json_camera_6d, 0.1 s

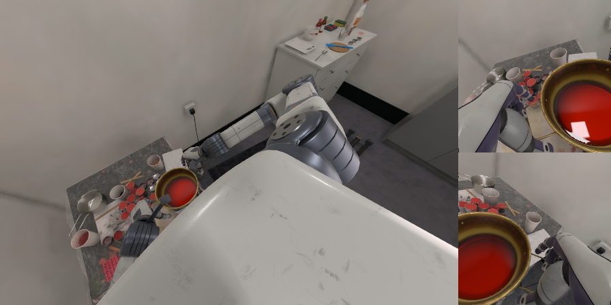R -164 73 681, -13 69 71, -85 -45 28, 55, tips 15 0 124, 15 94 125, 6 44 74, -10 41 65, -21 39 59. L -272 219 590, 13 33 94, 85 45 -28, 55, tips 15 1 124, 15 -94 125, 6 -44 74, -10 -40 66, -21 -39 59. Base. Camera 764, 0 -53 -85
{"right": {"position": [-0.164, 0.073, 0.681], "rotation": [-0.517, 0.560, -0.648, -0.845, -0.453, 0.283], "gripper": 0.055, "thumb": [0.015, 0.000, 0.124], "index": [0.015, 0.094, 0.125], "middle": [0.006, 0.044, 0.074], "ring": [-0.010, 0.041, 0.065], "little": [-0.021, 0.039, 0.059]}, "left": {"position": [-0.272, 0.219, 0.590], "rotation": [0.515, -0.830, 0.215, 0.847, 0.452, -0.280], "gripper": 0.055, "thumb": [0.015, 0.001, 0.124], "index": [0.015, -0.094, 0.125], "middle": [0.006, -0.044, 0.074], "ring": [-0.010, -0.040, 0.066], "little": [-0.021, -0.039, 0.059]}, "base": [0.000, 0.000, 0.000]}

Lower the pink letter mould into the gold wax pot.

{"right": {"position": [-0.164, 0.066, 0.673], "rotation": [-0.517, 0.560, -0.648, -0.845, -0.453, 0.283], "gripper": 0.055, "thumb": [0.015, -0.001, 0.124], "index": [0.015, 0.094, 0.125], "middle": [0.006, 0.044, 0.074], "ring": [-0.010, 0.040, 0.065], "little": [-0.021, 0.039, 0.059]}, "left": {"position": [-0.273, 0.213, 0.581], "rotation": [0.515, -0.830, 0.214, 0.847, 0.453, -0.279], "gripper": 0.055, "thumb": [0.015, 0.001, 0.124], "index": [0.015, -0.094, 0.125], "middle": [0.006, -0.044, 0.074], "ring": [-0.010, -0.040, 0.066], "little": [-0.021, -0.039, 0.059]}, "base": [0.000, 0.000, 0.000]}
